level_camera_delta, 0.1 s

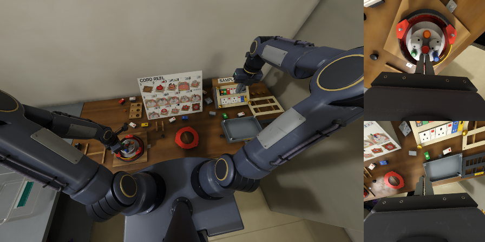R 299 473 457, 0 100 0, 100 0 -1, 3. L -356 705 223, -1 100 1, 64 1 -77, 3. Base. Camera 1589, 0 87 50, 100 0 0

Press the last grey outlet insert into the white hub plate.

R499501502500500500503 L499501501500500500504 B500500500
